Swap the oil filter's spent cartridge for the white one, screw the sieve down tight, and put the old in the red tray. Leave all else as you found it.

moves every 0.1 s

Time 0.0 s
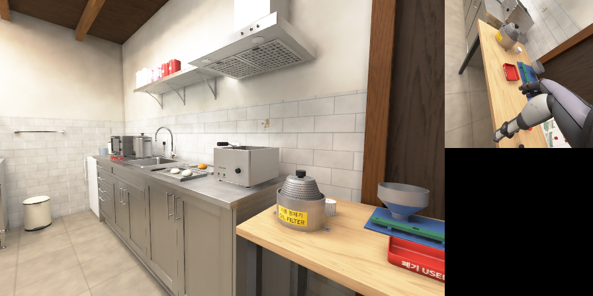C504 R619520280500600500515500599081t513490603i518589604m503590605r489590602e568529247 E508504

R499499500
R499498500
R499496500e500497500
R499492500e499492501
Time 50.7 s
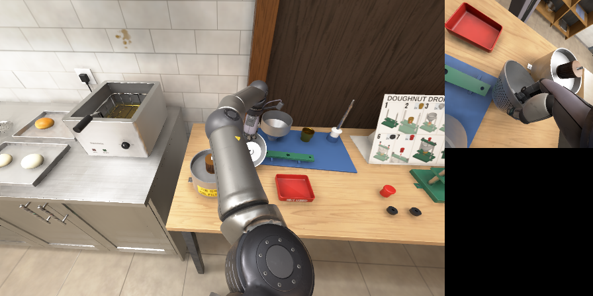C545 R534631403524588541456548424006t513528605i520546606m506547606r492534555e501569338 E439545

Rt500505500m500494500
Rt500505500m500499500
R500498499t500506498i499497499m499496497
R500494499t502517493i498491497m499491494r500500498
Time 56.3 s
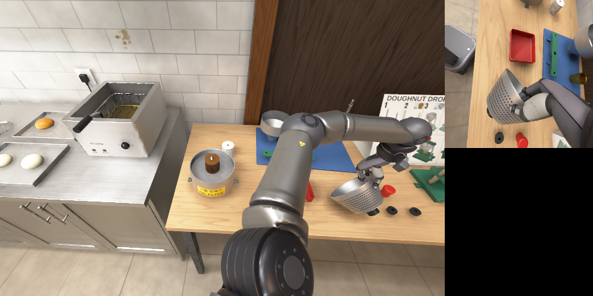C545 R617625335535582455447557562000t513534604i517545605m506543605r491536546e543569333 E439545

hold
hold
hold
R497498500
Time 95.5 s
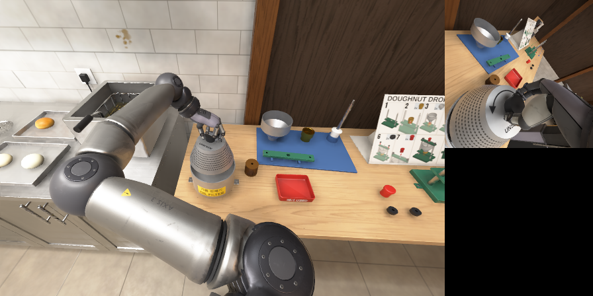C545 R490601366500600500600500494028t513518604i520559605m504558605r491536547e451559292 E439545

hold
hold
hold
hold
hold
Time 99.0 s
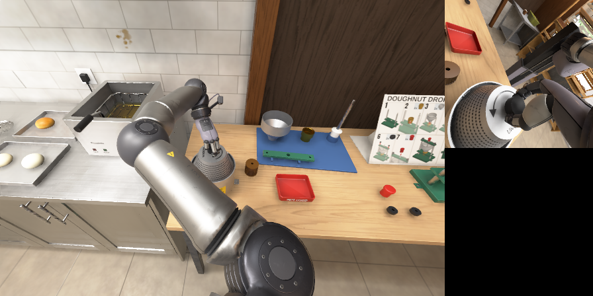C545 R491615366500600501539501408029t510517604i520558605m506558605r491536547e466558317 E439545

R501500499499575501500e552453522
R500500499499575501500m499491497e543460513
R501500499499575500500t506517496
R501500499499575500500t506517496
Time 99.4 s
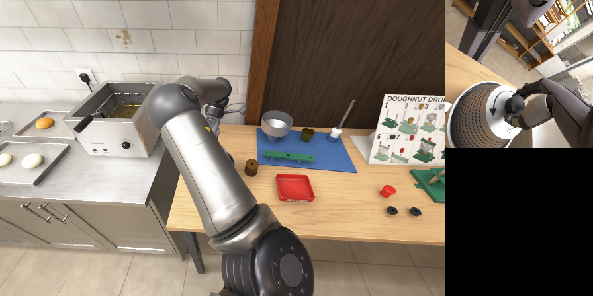C545 R491615366500600501458500409029t510517604i520558605m506559605r491536547e480545322 E439545

R501500499500575500500
R502500499500576500500
R502500498500576500500
R502500498500576500500e485480471
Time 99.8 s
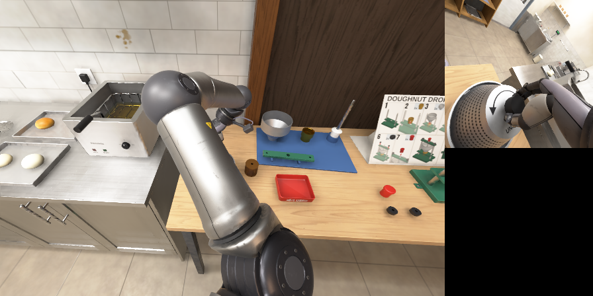C545 R490615366500600500402500480029t512517604i520559605m505558605r491536547e479539317 E439545

R502500498500575500500
R502500498500575500500
R502500497500575500500
R502500497500576500500
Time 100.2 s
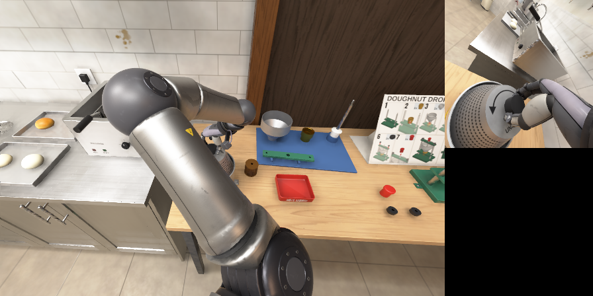C545 R490615366500600500419500559029t513517604i520559605m505558605r491536547e471534305 E439545

R502500496500576500500
R502500496500572500500t503513497i499493498m500493498e464513448
R502500497500553500500t501504500i500497500m500498500
R501500497501527499500t500499500i500501500m500501500
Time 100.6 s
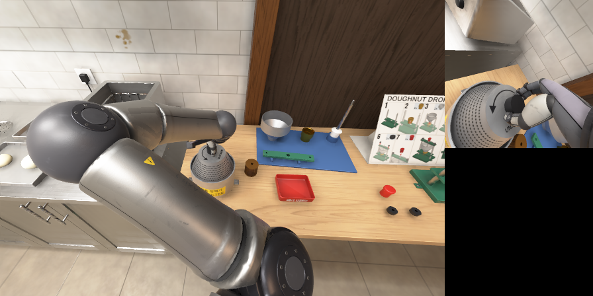C545 R491615366499600500484500599030t513517604i520560605m505559605r491536547e460537290 E439545

R501500497500490499500t499497500i500501500m500502500
R500500498500459499500t500496500i500502500m500502500
R500500498500437500500t500495500i500503500m500503500
R500499499501428501500i499505499m500506499r500499504
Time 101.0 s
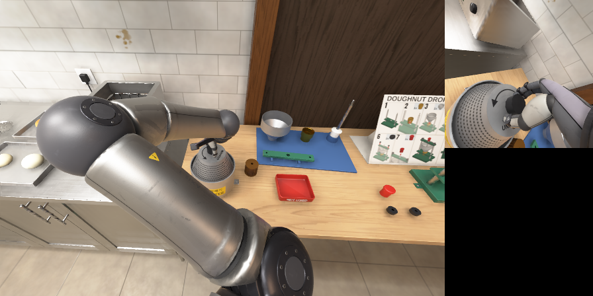C545 R491615366500600499459501591037t513513604i520563606m505563606r491536547e463535295 E439545

R500498499501426501500m500506499
R500498499501426501500i500503500m500503500r501499504
R500499498500426500500r501499505
R500499498500426500500
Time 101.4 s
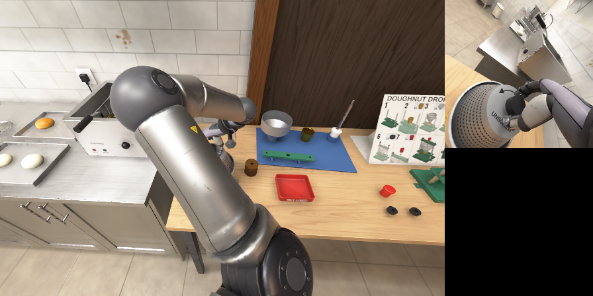C545 R490615366500600500405500530044t513511604i520568605m505568605r492534551e475535311 E439545

R500499498500425500500r500499504
R500499499500426501500
R500499499500426501500
R500499499500426500500
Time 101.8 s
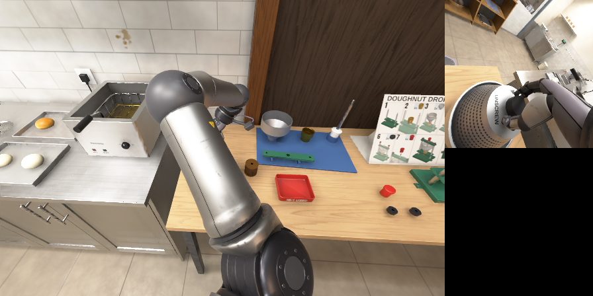C545 R490615366500600500409500458044t513511604i520568606m505567605r492533555e481541320 E439545

R500499499500426500500
R500498499500426500500
R500499498500426500500
R500499499500426500500
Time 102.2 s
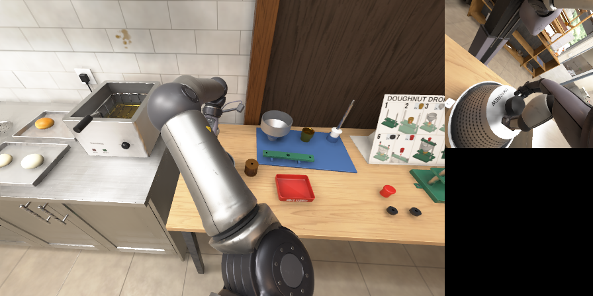C545 R491615366500600500480500402044t513511604i520568606m505567605r492533555e478547322 E439545

R499499499500426500500
R499498499500426500500e462507469
R500498498500426500500e451516458
R500498498500426500500e445526448
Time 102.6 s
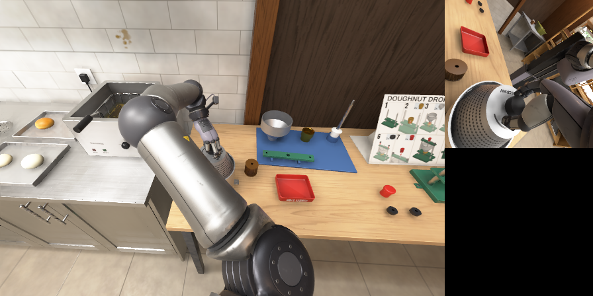C545 R491615366500600501559501419044t513511604i520568606m505567605r492533555e467549313 E439545

R499498498500426499500e452521443
R499498499500425499500
R500498499500425499500
R501498499500425500500t500504500i500496500m500496500
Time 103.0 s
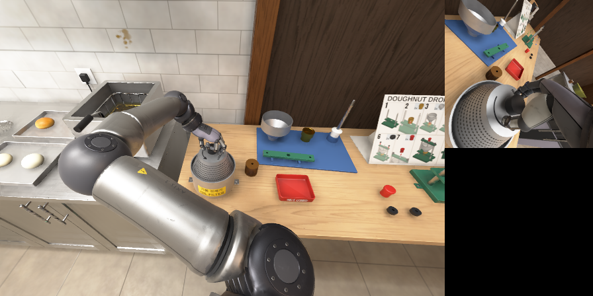C545 R491615366499600500599501490044t513511604i520568606m505567605r492533555e454552295 E439545

R501498498500426500500t500505500i500495500m500495500
R500498498501429499500i500495500m500495500
R500498498501449499500t500504500i500494500m500495500
R500498499501471499500t500504500i500494500m500495500
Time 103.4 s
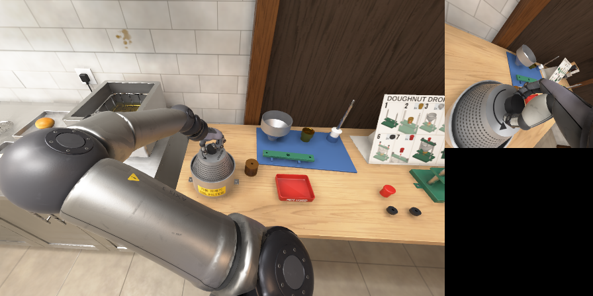C545 R491615366499600500578501563034t513516604i520563606m505562605r492533555e457539284 E439545

Ri500499500m501500500
Rt499500500i500498499m500499499
Rt500506499i499495499m500497499r500500499
Rt501512498i499492499m500493498r500500498
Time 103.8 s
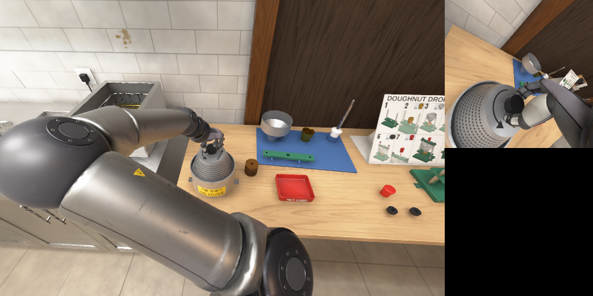C545 R491614366500600500571500570032t512517604i520562605m505561605r492533555e459536284 E439545

Rt502515496i499490498m500491497r500500497
R499499499500504500500
R499499499500523500500t502516497i499490498m500491498r500500498
R499499499500546500500r500500498
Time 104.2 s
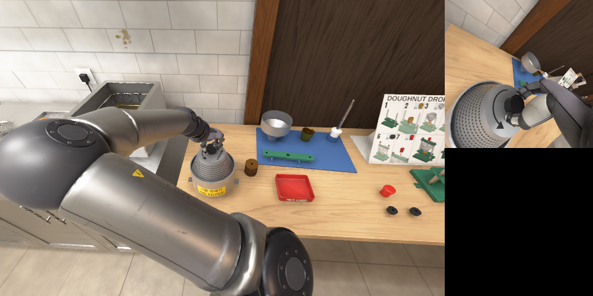C545 R490615366499600500575501566029t512518604i520560605m505560605r492533552e457538284 E439545

R499499499500564500500r500500498
R499500499500571499500r500500498
R499500499500574499500
R500500499500574499500t503516496r500500498
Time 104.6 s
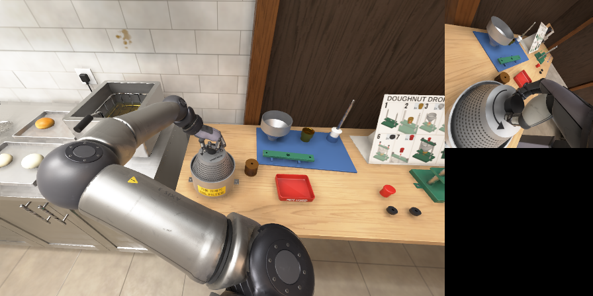C545 R490615366499600500600501498029t512518605i521560606m506560606r492534550e453553294 E439545

R500500499500575499500
R500500499500574500500
R500500499500575500500t504516496r500501499
R501499499500574501500e537497545
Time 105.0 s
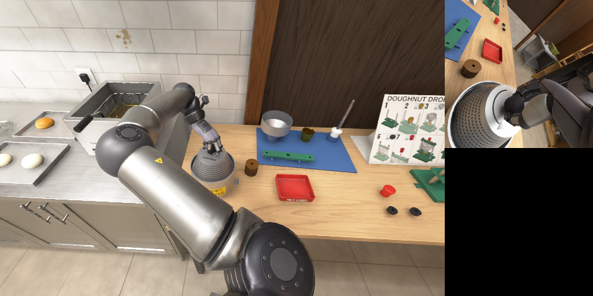C545 R490615366500600501573500432029t512518604i521560606m506560606r492534549e460558310 E439545

R501499499499575501500e544481539
R501499499499575501500e551465532
R501499499500575501500r500501499e549460522
R501499498500575501500e544460512
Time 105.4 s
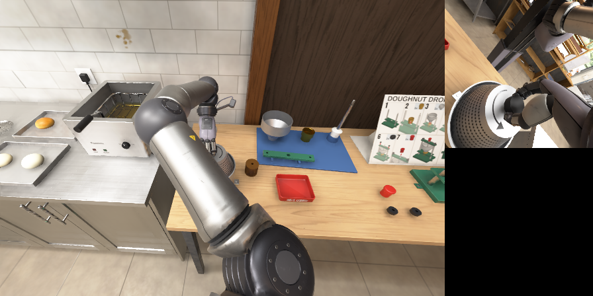C545 R491615366501600501488501401029t512518604i520560606m506559606r492535548e474550321 E439545

R501500498500575501500
R500500498500575501500
R500499498500575501500
R500499498500575501500
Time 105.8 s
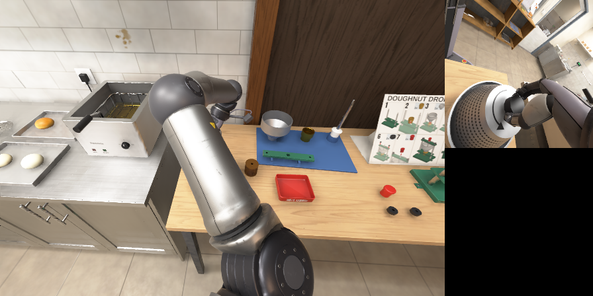C545 R490615366501600500419501442029t512517604i520559606m505559606r492535547e481541320 E439545

R501499498500575501500
R501499498500575500500e486480471
R501500498500575500500
R500499497500575500500
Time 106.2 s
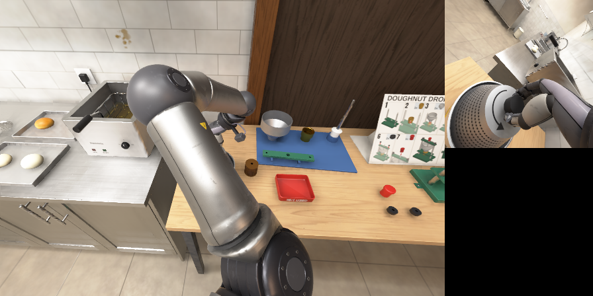C545 R490615366500600500401500511029t512517604i520559606m505559606r492535547e477535311 E439545

R500500497500576500500
R500500497500576500500t505517496i499492498m499493497r500501500
R500500497500576500500
R500500497501571500500t504513498i499494499m500494498
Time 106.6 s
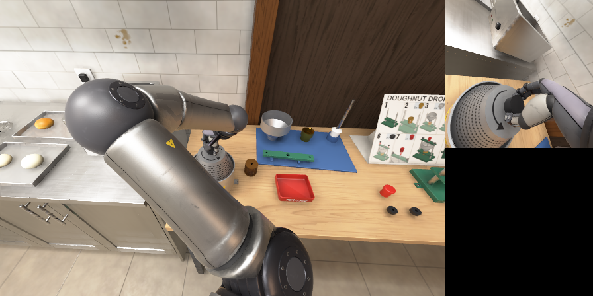C545 R490615366500600499450501587029t512517604i520559606m505559605r492536547e465534297 E439545

R500499497501553500500t501504500i500498500m501498500
R500499497501527500500t500499500i500501500m501500500r500499500
R500500497500490499500t500497500i500502500m500502500
R500500498500459499500t500496500i500503500m500502500e516494529
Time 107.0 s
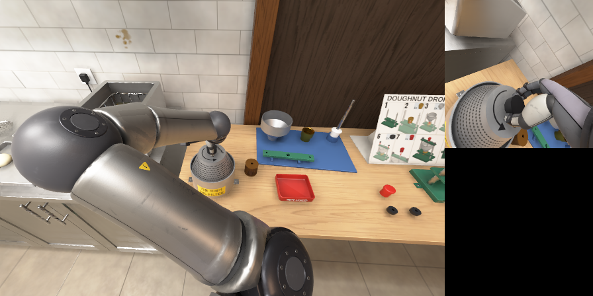C545 R490615366499600499489500599033t512516605i521561606m505562606r492536547e460536289 E439545

R501500499500437499500t500495500i500504500m500503500
R501499499501429500500i500506500m500506500r500499504
R501499499501426501500i499504499m500505499
R500499498501426501500t501499500r500499505
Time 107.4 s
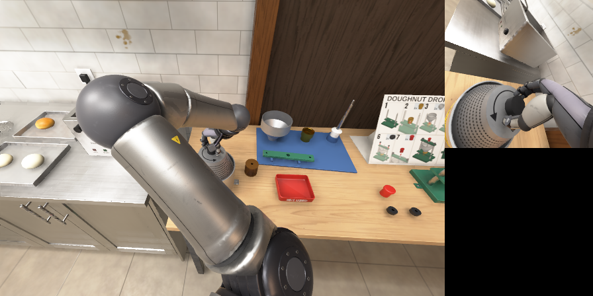C545 R490615366501600499425501567043t512511605i520567606m505567606r492534550e470534303 E439545

R500499498500425501500t501500500m500500499r500499505
R500499498500426501500
R500499498500426501500
R500499498500426501500r500500501
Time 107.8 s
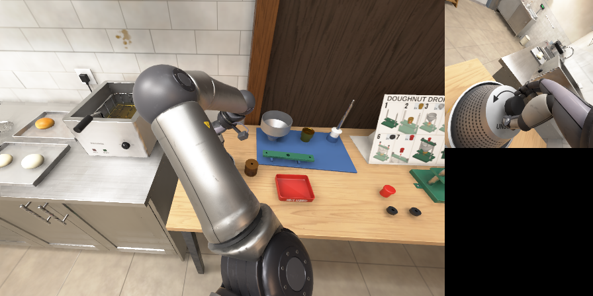C545 R490615366501600500400500499043t512511605i520567605m505567605r492533554e479537316 E439545

R500499499500426500500
R500499499500426500500
R500499499500426500500
R500499499500426500500
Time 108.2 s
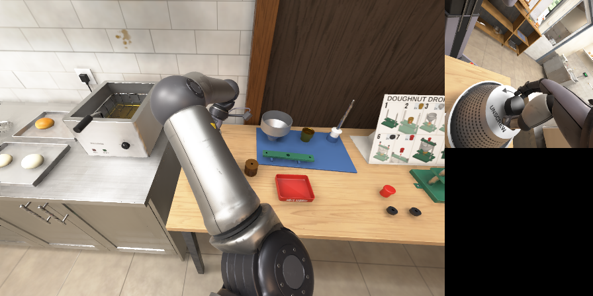C545 R490615366500600500434500425043t512511605i520567605m505567605r492534555e481544322 E439545

R500499499500426500500
R500499499500426500500
R500499498500426500500
R500499499500426500500e463506470
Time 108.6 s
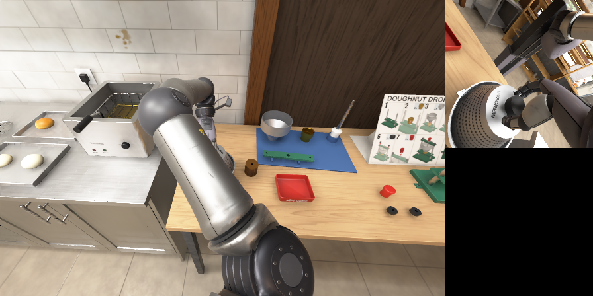C545 R490615366500600501522501402043t512511605i520567605m505567605r492534555e474547319 E439545

R500499498500426500500e452515458
R500499499500426500500e446524449
R499499498500426500500e452519443
R499498498500425499500
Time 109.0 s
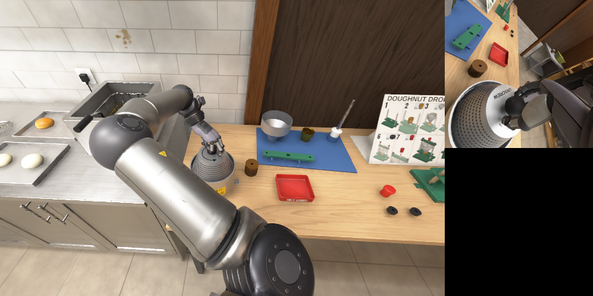C545 R491615366499600501587501450043t512511605i520567605m505567605r492534555e459552304 E439545

R500498498500425499500
R501498499500425499500t500504500i500496501m500496501
R501498499500426499500t500505500
R501498499501429499500t500505500i500495500m500495500
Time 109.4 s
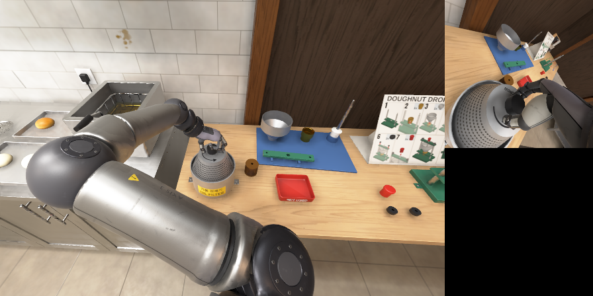C545 R490615366499600499595501531038t513514605i520565606m505565606r492534555e454546288 E439545

R500498498501449499500t500505500i500494500m500494500
R500498499501471499500t500504500i500494500m500494500
Rt500504500i500499500m500497500
Rt500504499i500497499m500499499
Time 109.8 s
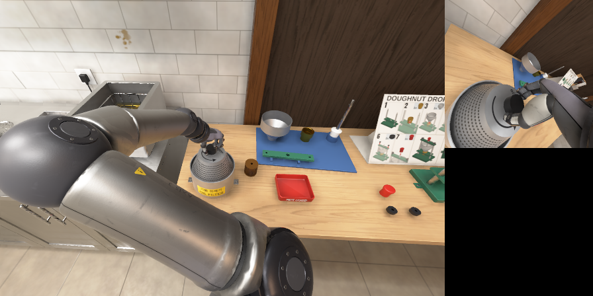C545 R490615366500600500572500570032t513517605i520561606m505560606r492534555e458536284 E439545

Rt500510498i500495498m500497498r500501499
Rt501515496i499491498m500493497r500500497
R500499499500513501500t501515496m500492497
R500499499500535501500t501516496i499491498r500500498
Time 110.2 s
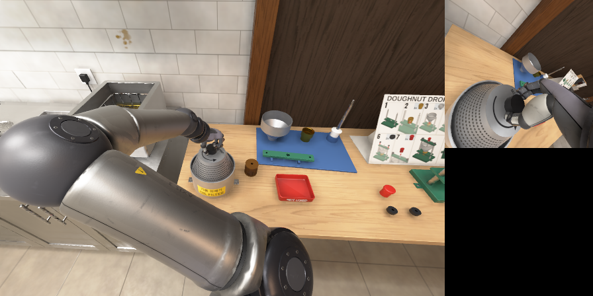C545 R490615366500600500573500568030t512518604i520561605m505560605r492534553e458536284 E439545

R499499499500556500500m500492498r500500498e479544517
R499499499500568499500t503516496r500500498
R500499499500573499500r500500498
R500499499500574499500
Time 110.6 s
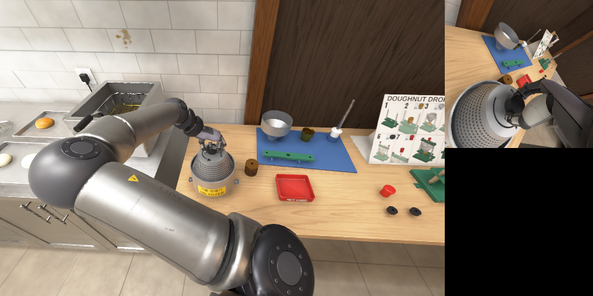C545 R490615366499600500600501508029t511519604i520561605m505560605r492534551e453550292 E439545

R500499499500575500500r500500498
R500499499500574500500
R501499499500574500500
R501499498499574500500r500501499
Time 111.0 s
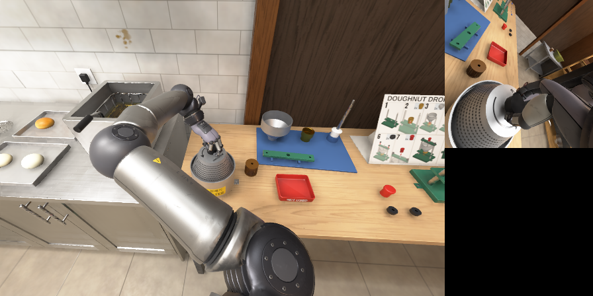C545 R490615366500600501580501439029t512519604i520561605m505560605r492534549e459557308 E439545

R501499498499575500500e538495541
R501499498500575501500e544478535
R501499498500575501500e550463527
R501499498500574501500t504516497r500501499e544463517
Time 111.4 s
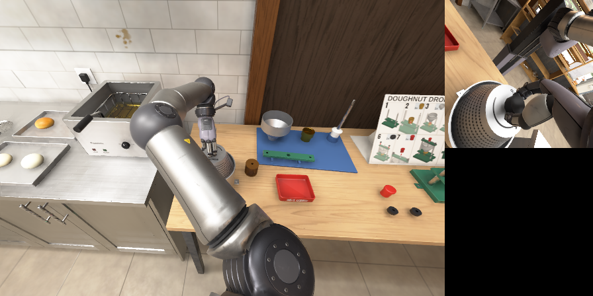C545 R491615366501600501498501400029t512518604i520560605m505560605r492535548e472552320 E439545

R500499498499575501500
R500499498499575501500
R500499498500575501500
R500499498500575501500
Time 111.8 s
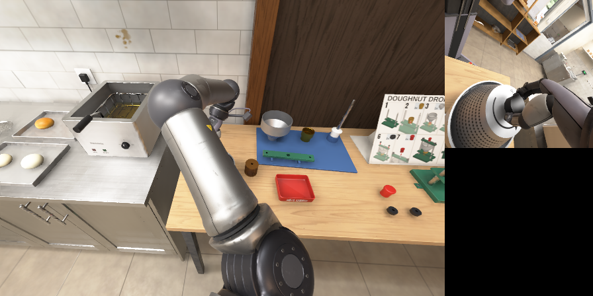C545 R490615366501600500432500426029t512518605i520560605m505559605r492536547e480544321 E439545

R500499497500575500500
R500499497500575500500
R500499497500575500500
R500499497501575500500
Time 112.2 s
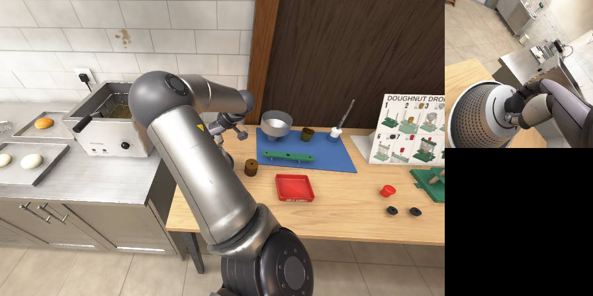C545 R490615366501600499400501500029t512518605i520560605m505559605r492536547e475538313 E439545

R500499497501575500500
R500499497501575500500t505517496i499493499
R500499497500575500500
R500499497500576500500
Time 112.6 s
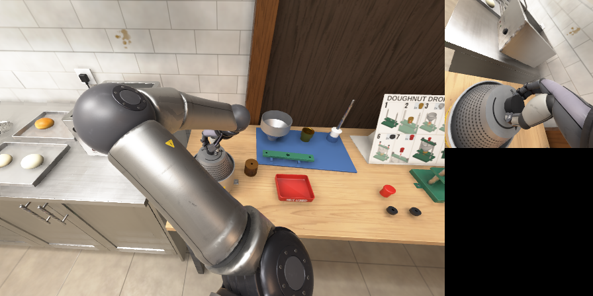C545 R490615366500600499441501581029t512518605i520560605m505560605r492536547e464536299 E439545

R500499497501564500500t503509498i499496499m500496499
R499499497501542500500t499500500i500499500m500499500
R499499498501508500500t500498500i500501500m500501500
R500499498500473499500t500497500i500502500m500502500
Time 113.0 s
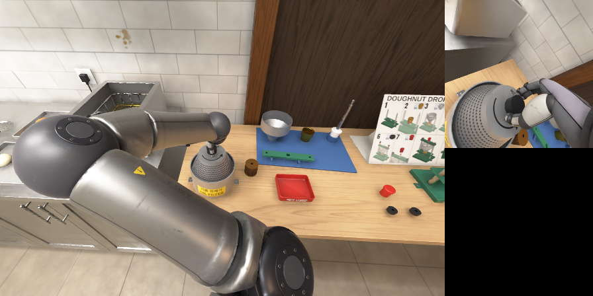C545 R490615366499600499492500600031t511517605i520561605m505561606r492536547e458539288 E439545

R501500498500446499500t501496500i500504500m500503500
R501500499501432500500t501494500i500506500m500505500r500499502
R501500499501427501500t501496500i500504500r500499504
R500499499501426501500r500499504
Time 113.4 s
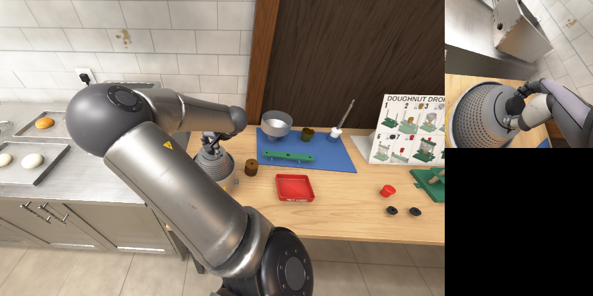C545 R490615366500600499433501574042t512512605i520566605m505566606r492535549e467535302 E439545

R500499498501425501500r500499505
R500498498500425501500r500499504
R500498498500426501500r500499504
R501499498500426500500r500500502
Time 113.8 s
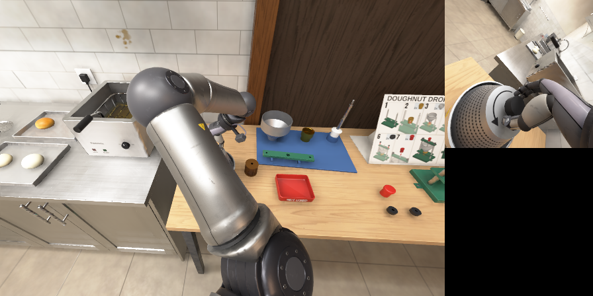C545 R490615366500600500400500498043t512511605i520567605m505567606r492534554e478537315 E439545

R501500498500426500500
R500499499500426500500
R500499499500426500500
R500499499500427500500
